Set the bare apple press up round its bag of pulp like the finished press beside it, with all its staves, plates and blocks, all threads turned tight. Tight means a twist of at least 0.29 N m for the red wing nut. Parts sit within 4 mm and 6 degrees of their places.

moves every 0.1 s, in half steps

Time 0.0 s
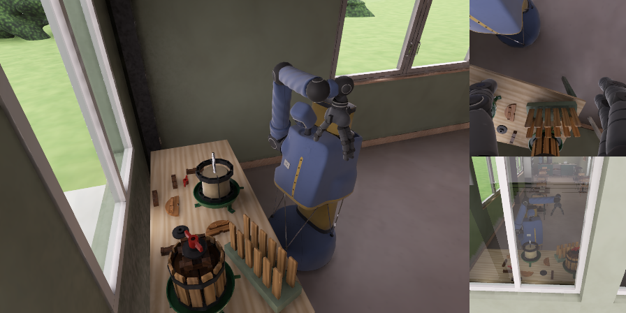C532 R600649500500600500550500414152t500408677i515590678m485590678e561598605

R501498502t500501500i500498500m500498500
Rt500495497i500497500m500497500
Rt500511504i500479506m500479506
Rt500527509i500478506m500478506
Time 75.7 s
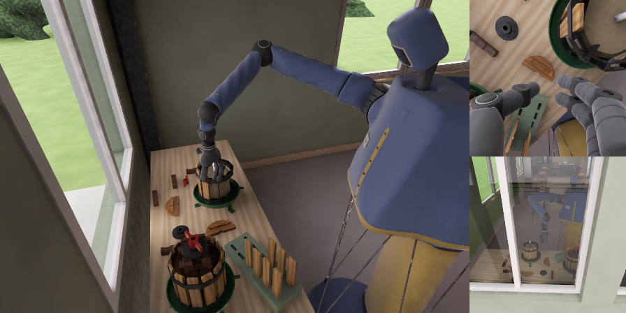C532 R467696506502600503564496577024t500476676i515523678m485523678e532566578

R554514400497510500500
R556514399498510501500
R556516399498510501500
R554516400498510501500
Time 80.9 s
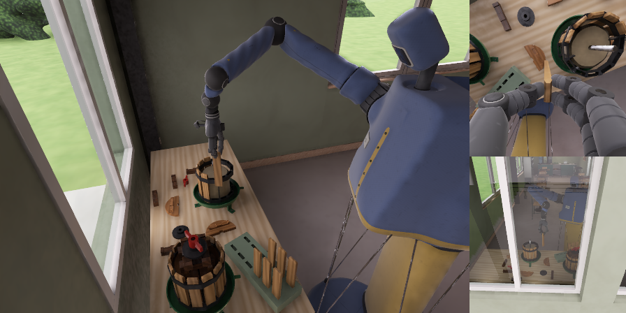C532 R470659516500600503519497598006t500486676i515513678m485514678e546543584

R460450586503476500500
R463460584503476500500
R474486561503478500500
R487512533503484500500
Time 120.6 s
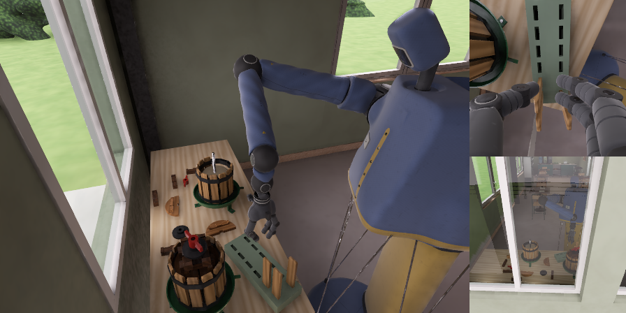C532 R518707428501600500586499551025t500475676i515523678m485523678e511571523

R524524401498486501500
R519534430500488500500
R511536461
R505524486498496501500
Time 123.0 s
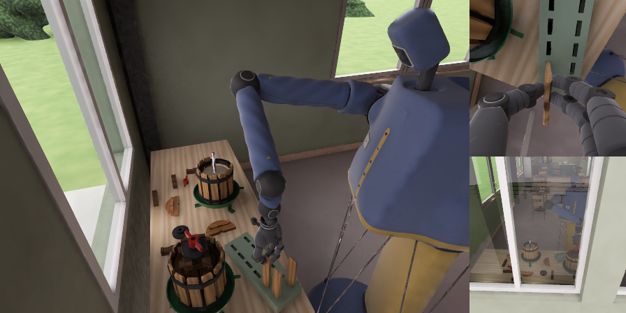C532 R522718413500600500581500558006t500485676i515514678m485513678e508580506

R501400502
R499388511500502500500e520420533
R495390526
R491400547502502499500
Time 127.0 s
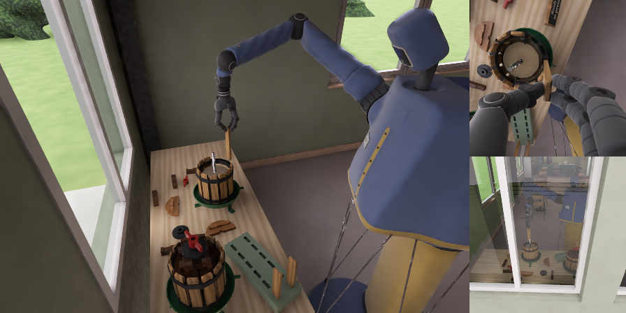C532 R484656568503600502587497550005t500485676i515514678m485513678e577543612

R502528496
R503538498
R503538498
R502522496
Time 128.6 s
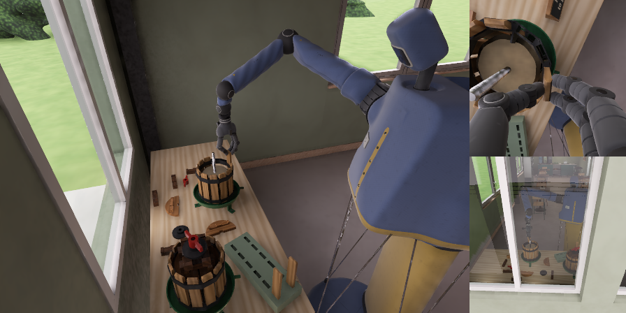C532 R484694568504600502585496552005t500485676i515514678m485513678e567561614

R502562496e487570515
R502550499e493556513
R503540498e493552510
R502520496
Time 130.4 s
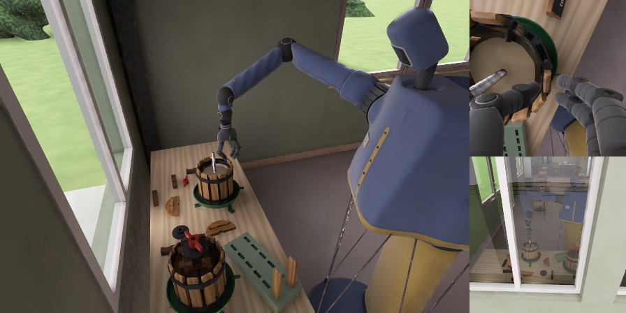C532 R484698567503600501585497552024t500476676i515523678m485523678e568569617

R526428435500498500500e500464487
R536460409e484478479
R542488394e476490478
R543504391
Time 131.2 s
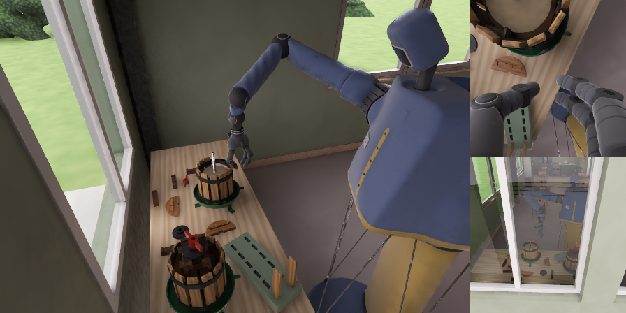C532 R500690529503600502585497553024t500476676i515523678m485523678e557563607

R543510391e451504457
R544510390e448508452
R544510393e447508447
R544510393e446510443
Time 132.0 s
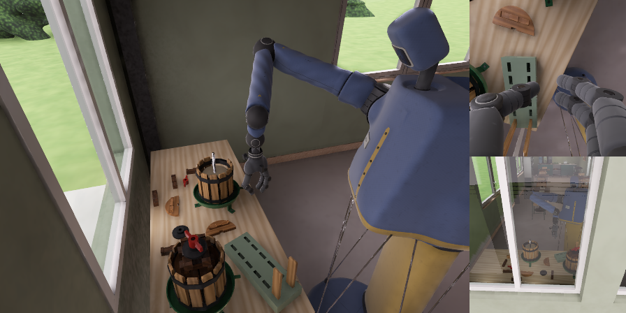C532 R517695484501600501583498555024t500476676i515523678m485523678e533564579

R544512393e446512413
R544510393
R544510393498498501500
R544510393
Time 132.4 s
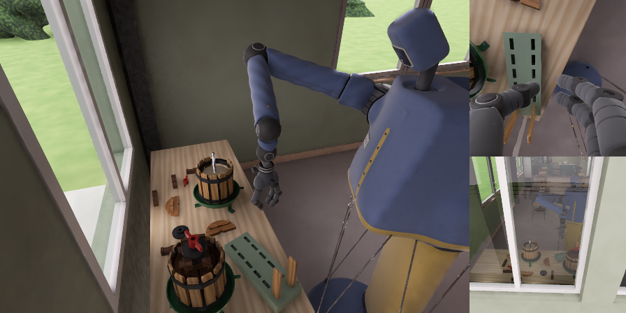C532 R526698462501600501583499556024t500476676i515523678m485523678e522567559

R544510393e458518396
R543510391500498500500e461512394
R544510393e466518393
R544510393498498501500e473520392
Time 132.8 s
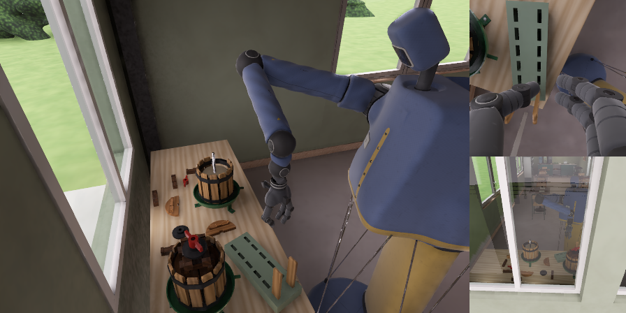C532 R535701441501600501583499556024t500476676i515523678m485523678e514569534

R544510393e477520391
R542516394e481522391
R541532403
R535548415498498501500
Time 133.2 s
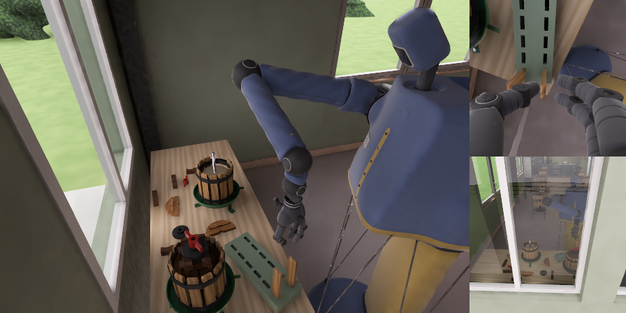C532 R544705419500600501582499557024t500476676i515523678m485523678e510574510

R521554446
R509550475
R505532496
hold
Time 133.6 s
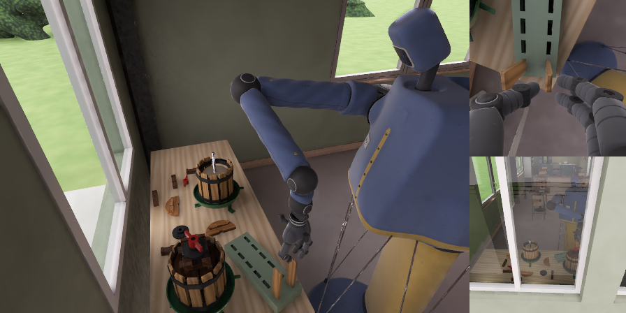C532 R547715412500600500582500557024t500476676i515523678m485523678e508583500

hold
hold
R502512499t500504500i500496500m500495500
R502526499500498500500i500495500
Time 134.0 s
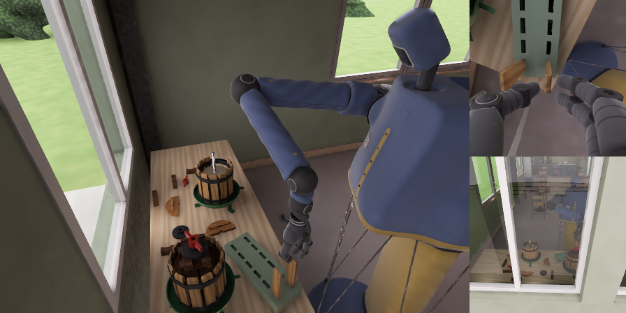C532 R547716412500600500582500558023t500477676i515522678m485522678e508584501

R502532499t500504500m500495500
R502530499t500504500i500495500m500495500
R504518499t500504500i500495500m500495500
Rt500504500i500495500m500495500
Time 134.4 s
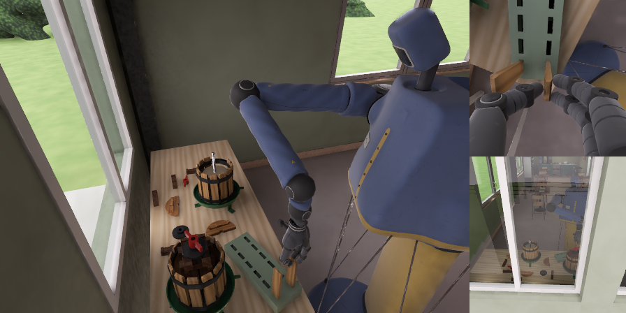C532 R547722412500600500581500558011t500482676i515516678m485516678e507589500

R502498499t500504500i500495500m500494500
Rt500504498i500497498m500496498
Rt500515493i500489495m500488494
Rt500525487i500482491m500481490
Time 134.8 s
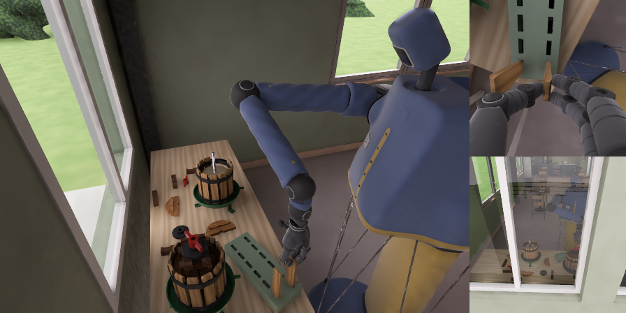C532 R547722412500600500581500558007t500484676i515514678m485513678e507589500

Rt500527486i500480491m500479490
R502494499i500480491
R502474499
R502450499e506458508
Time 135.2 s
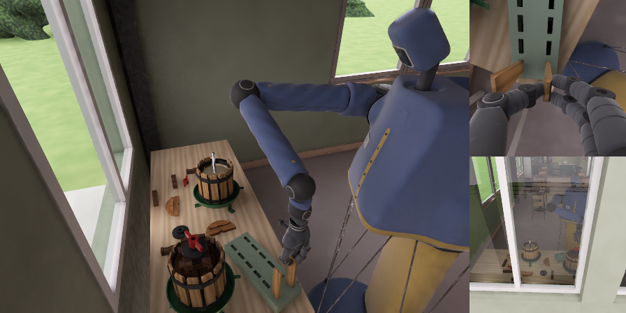C532 R547720412500600500581500558006t500485676i515513677m485513677e507587500

R500418500
R500394503500498500500
R491388522502494499500
R481398545502492499500
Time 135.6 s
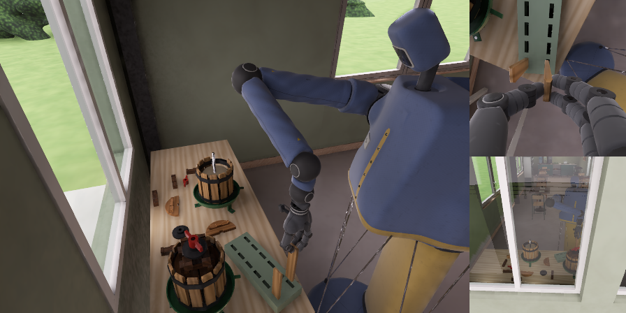C532 R546701414500600500580500560006t500485675i515514677m485513677e510572505

R471422570502492499500
R463440589502494499500e523450616
R460456599502494499500e527460623
R458462600502494499500e531468622
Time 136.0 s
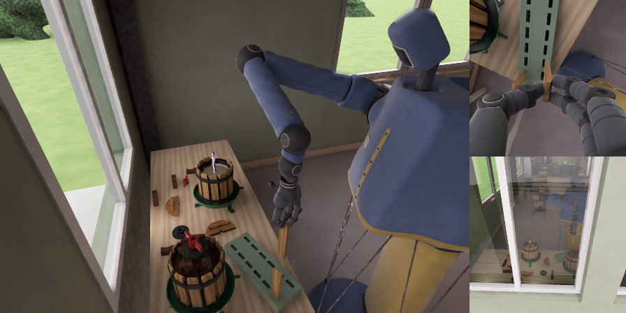C532 R538688431500600500577500564006t500485675i515514677m485513677e515561528

R458466600502492499500e535474622
R456464600502492499500e543476621
R456464600502494499500e547478617
R457464599503494500500e550478611
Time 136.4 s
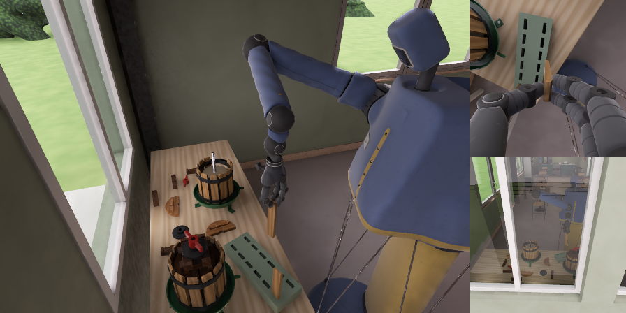C532 R529681453501600500574499568006t500485675i515514677m485513677e523555553

R458464600503494500500e554480603
R457466599503494500500e557482600
R456464600502494499500e562484596
R457464599502494499500e568464582
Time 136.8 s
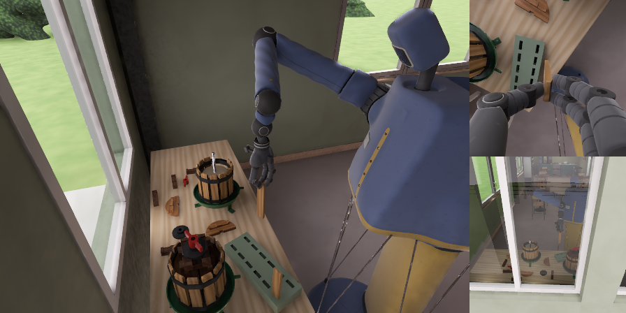C532 R520674474501600501570499571006t500485675i515514677m485513677e535551574

R457464599503494500500e572448568
R458462600501494502500e572458564
R458462600503494500500e565480568
R457464601503494500500e560492565
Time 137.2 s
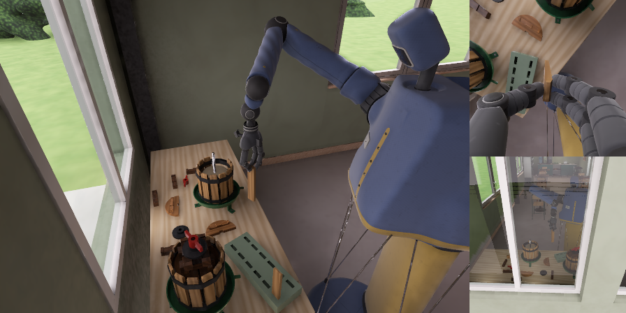C532 R510666496501600501567498574006t500485675i515514677m485513678e550543588

R457466601503492500500e555498559
R457464599503492500500e554494554
R457462599503494500500e550494545
R457462599503494500500e548494539
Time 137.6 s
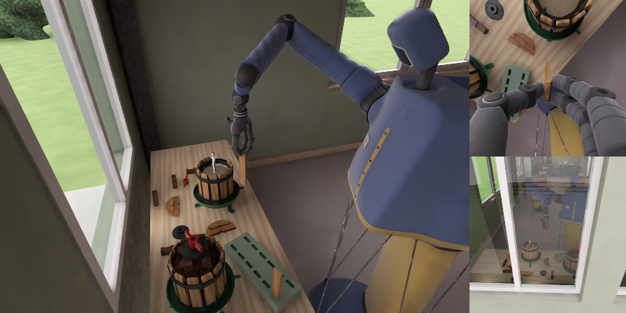C532 R501660517502600501563498577006t500485675i515514677m485513677e562542599

R457464599503494500500e544496534
R457464599502494499500e543478520
R456464600503494500500e539464508
R457462599503494500500e533470507
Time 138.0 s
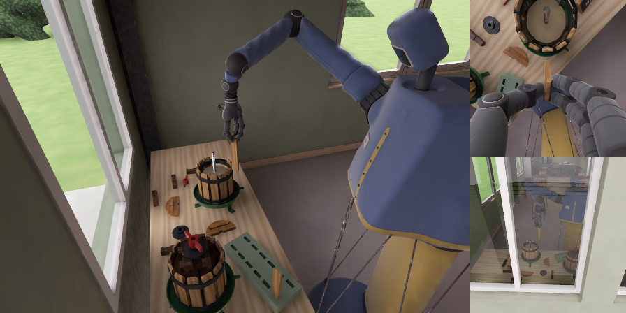C532 R491653539502600502560497580006t500485675i515514677m485513678e571537604

R457462599503494500500e526486510
R458464600503494500500e519496511
R457466601503492500500e513498507
R457474599503492500500e505500504
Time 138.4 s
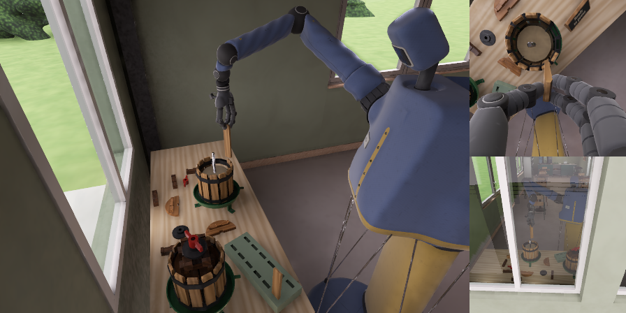C532 R482646560502600502556497583006t500485675i515514677m485513677e576535606

R461506588503492500500e494514505
R468540573503492500500e483528508
R481558545503494500500
R492552516501496502500e485544517
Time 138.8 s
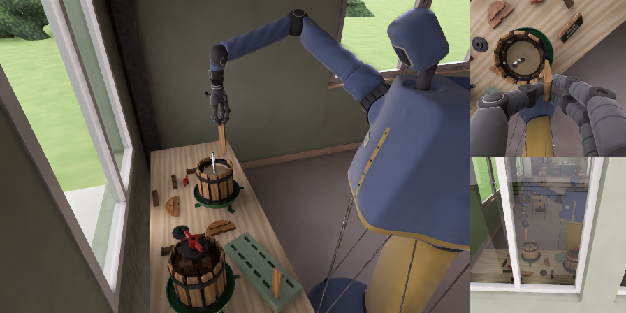C532 R475652576503600502551496586006t500485675i515514677m485513677e574538607

R502534499e489536516
Re493520508
hold
hold
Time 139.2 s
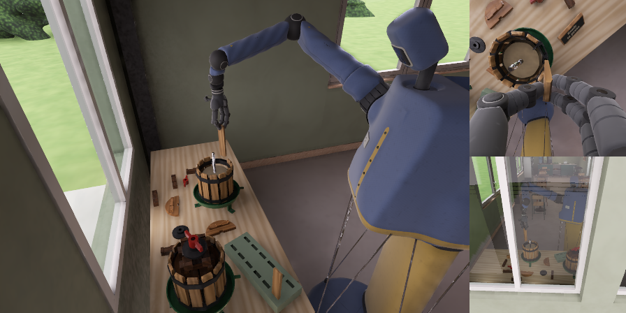C532 R475656577502600503550497586006t500485675i515514677m485513677e573542609

hold
hold
R500512497
R499528496
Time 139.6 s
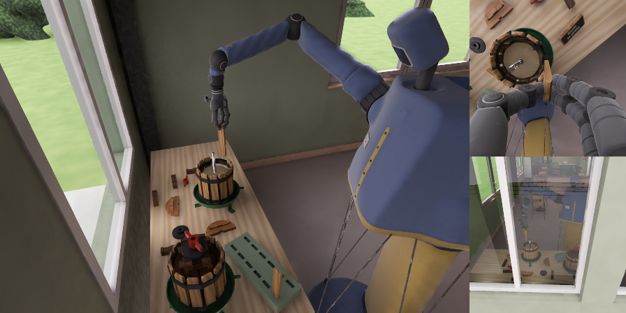C532 R475657577502600503550497586006t500485675i515514677m485513677e573543609

R502540496
R502538496
R503524498
hold
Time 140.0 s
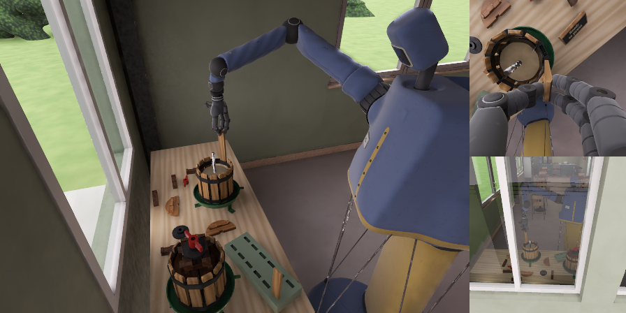C532 R475665576502600503550496586006t500485675i515514677m485513677e571547610

hold
hold
hold
R502540499501494502500
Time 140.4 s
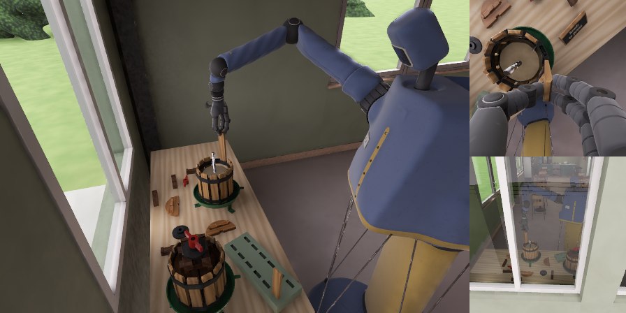C532 R475665576502600503550497586006t500485675i515514677m485513677e571547611

R504584499500492503500
R506606501498494501500e480572520
R503598500e480578520
R503596498e478574514
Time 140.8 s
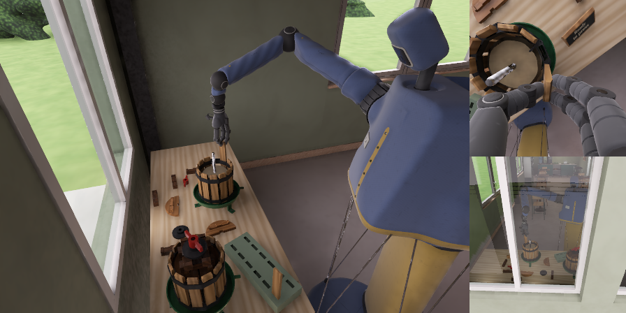C532 R475685577502600502547497588006t500485675i515514677m485513677e568559614

R504592495e479564509
R504578495e483566511
R503562498e487570513
R502548499e494556512
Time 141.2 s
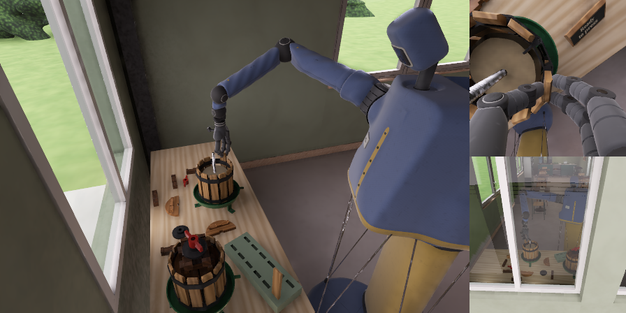C532 R475702577502600503547497588006t500485675i515514677m485513677e565572616

R502540499
R500522497
hold
hold
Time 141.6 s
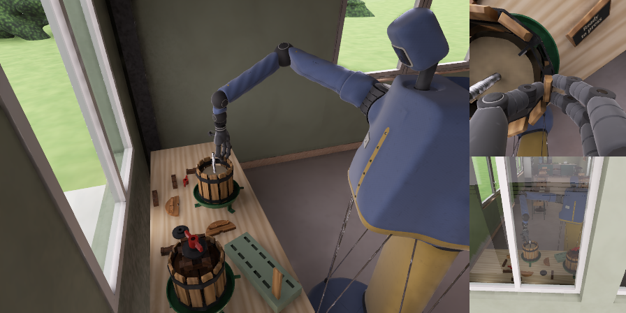C532 R475707577501600502547497588006t500485675i515514677m485513677e564576617

R502496499t500519491i500484493m500484493
Rt500507497i500494498m500494498
Rt500499500i500501500m500501500
R500494497t500498500i500502500m500502500
R500492497t500497500i500503500m500503500
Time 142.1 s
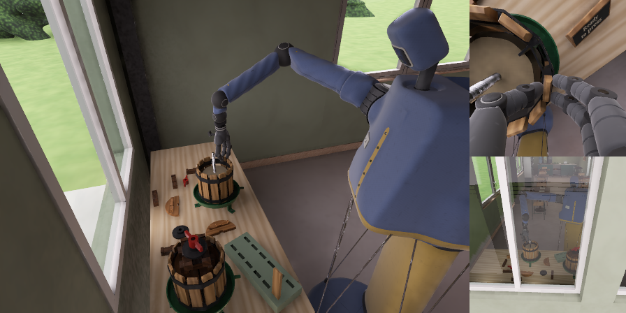C532 R475707577501600502547497588011t500482676i515516678m485515678e564576617

R500488497t500497500i500504500m500504500
R502470496t500494500i500506500m500508500
R504448495
R504418495i500504500
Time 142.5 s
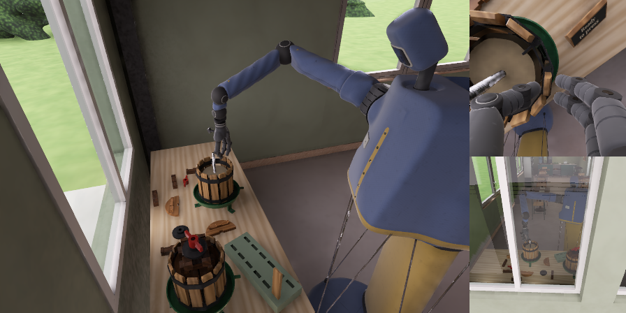C532 R475700577501600502547498588023t500477676i515521678m485522678e566573617

R506400488500504500500
R511400461500506500500t500499500e507452490
R522422433502508499500t500500501
R528460408502510499500t500500501
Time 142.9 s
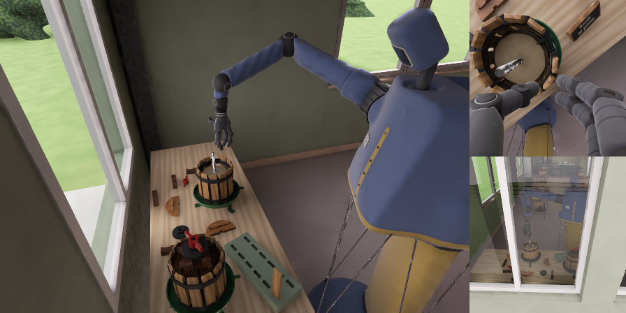C532 R478682567500600503551497586025t500476676i515523678m485523678e568564616

R532490394499510498500
R534508390499508498500
R534512390499506498500e465502474
R536514389500506500500
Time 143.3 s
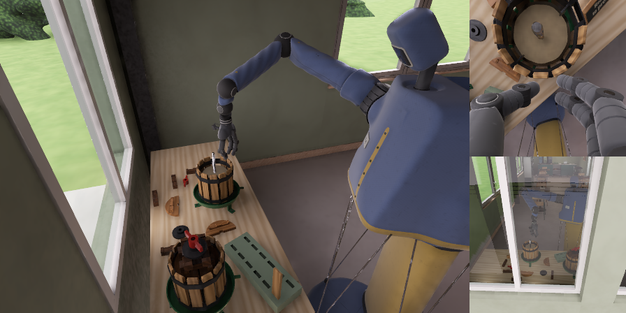C532 R485684545501600503556497583025t500476677i515523678m485523678e562563611

R536512389500508500500
R536512389497508500500
R536512389497508500500e455510461
R536512389497508500500e453504455
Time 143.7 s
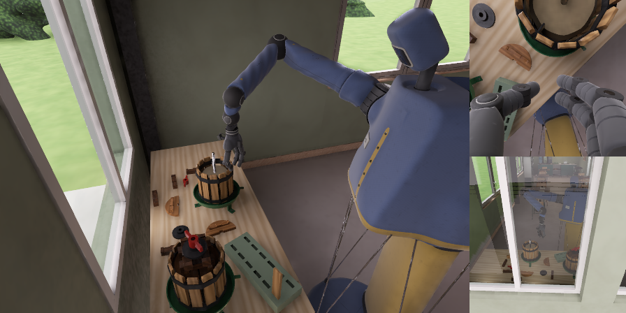C532 R492687523501600502560498580025t500476677i515523678m485523678e553564603

R535512388500506500500
R536512389500506500500
R534514390497506500500
R534512390497508500500
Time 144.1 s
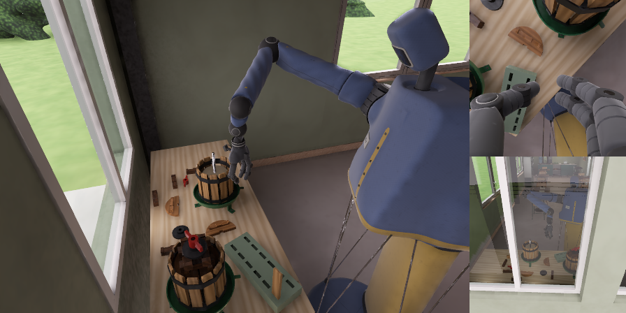C532 R499690500501600502564498577025t500476677i515523678m485523678e542565591

R536512389497508500500e446512433
R536512389500508500500
R534512390500506500500
R536514389498506501500
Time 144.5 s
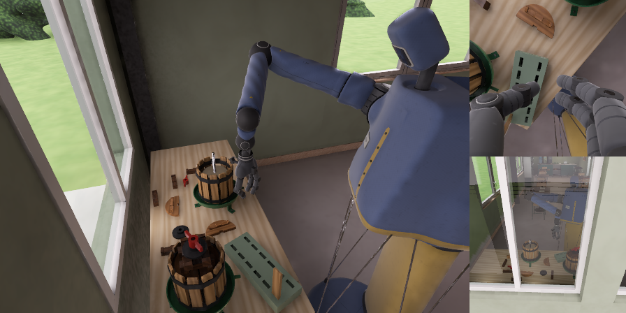C532 R506693477501600502568498573025t500476677i515523678m485523678e530567575

R534514390497508500500e453520423
R536512389497508500500e454516414
R534512390498506501500e456516410
R536514389498506501500e459518408
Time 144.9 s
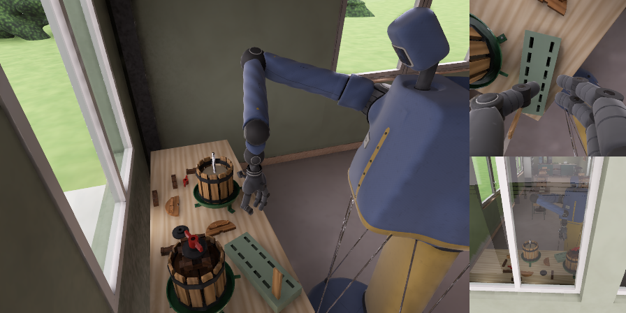C532 R513697455500600501572499570025t500476677i515523678m485523678e520570556

R536514389500508500500e461522404
R534512390500508500500e466524403
R536512392498506501500e470526402
R534512390498506501500e474524401
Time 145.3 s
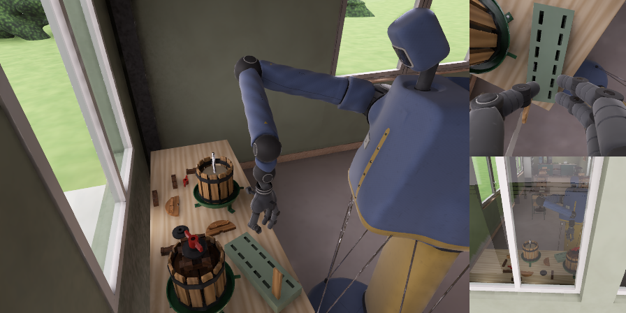C532 R521700432500600501575499566025t500476677i515523678m485523678e512574534

R536512389498508501500e478526399
R536514389500508500500e488498386
R534518393500508500500e495482382
R532532400498508501500e497504394
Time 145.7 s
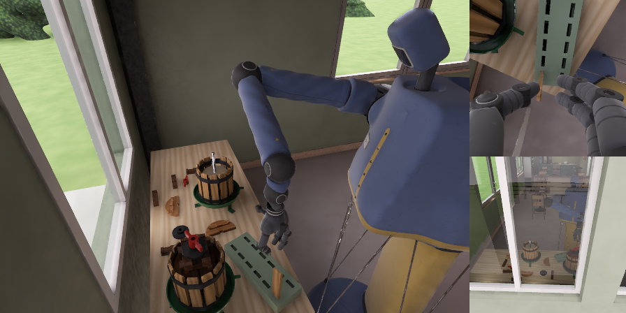C532 R528704410500600501579499561025t500476677i515523678m485523678e510574509

R528550415497508500500e494538414
R517558447497506500500
R507552477
R504530495498502501500
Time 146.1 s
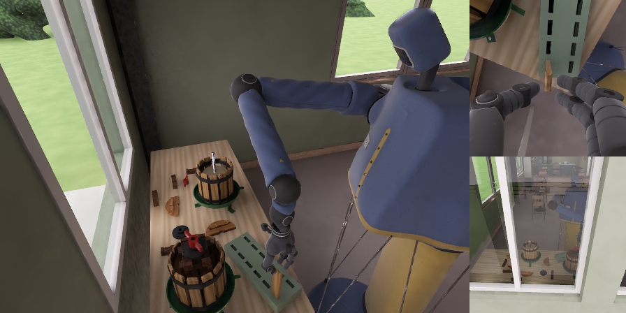C532 R531715400501600500581499558025t500476677i515523678m485523678e509581495

R503508500
hold
hold
hold
hold
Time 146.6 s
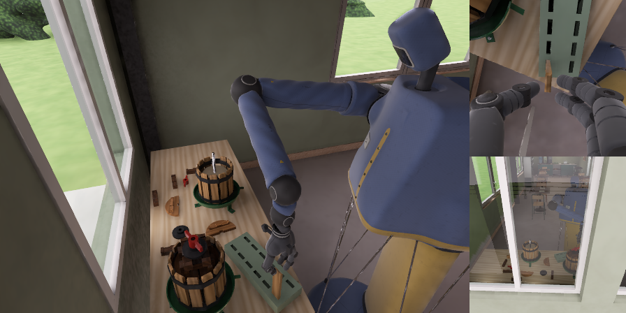C532 R531715400500600500582500558025t500476677i515523678m485523678e508582495

R501500502
R501500502
hold
hold
R502512499t500505500i500496500m500495500
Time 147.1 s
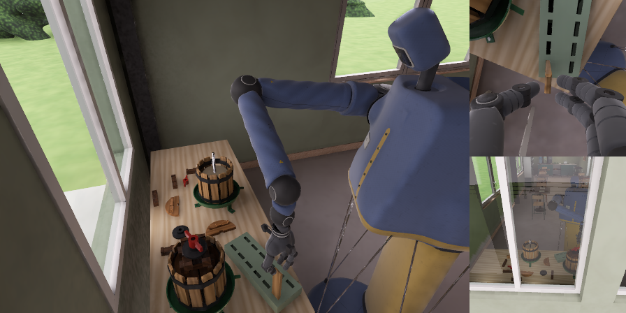C532 R530715401500600500582500558025t500476677i515523678m485523678e508583495

R503524500
R503532500t500505500i500496500
R502528499t500505500i500496500m500495500
R502518499t500505500i500496500m500495500
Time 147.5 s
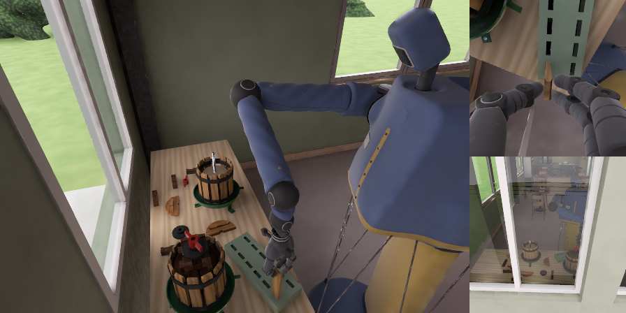C532 R530721401500600500582500558014t500482677i515518678m485518678e508587494

Rt500505500i500496500m500495500
Rt500501500i500496500m500499500
Rt500506498i500497499m500496499
Rt500517492i500489495m500488495
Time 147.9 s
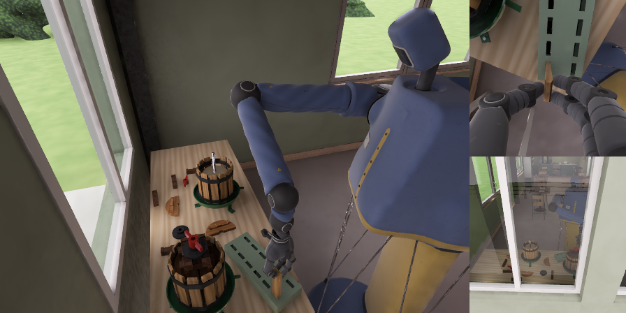C532 R530722401500600500582500558009t500484677i515516678m485515678e508588494

Rt500526486i500482492m500480491
Rt500527485i500480491m500478490
R502494499i500479491m500478490
R502476499
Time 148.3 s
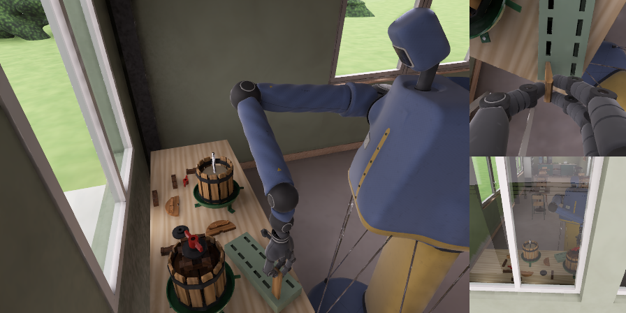C532 R530722401500600500582500558006t500487676i515515677m485514678e508588494

R502450499
R503418500500504500500
R501396502500510500500e511430521
R496384508500518500500
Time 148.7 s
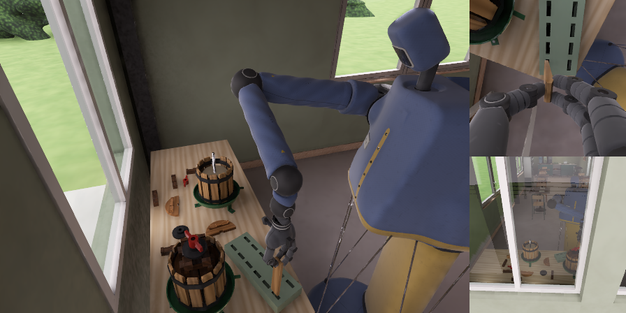C532 R530704401500600500584500554006t500487676i515515677m485514678e509577497

R495386519500526500500
R488392534500532500500
R483400551502534499500e518436569
R476412567502536499500e532408574
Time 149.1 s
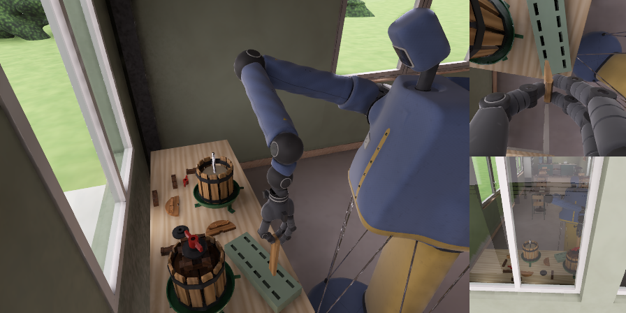C532 R527683410500600499594500533006t500487676i515515677m485514678e512563509

R473424579502536499500e536414586
R468438590500532500500e531446602
R466452597500530500500e525476612
R461460600502530499500e527484610
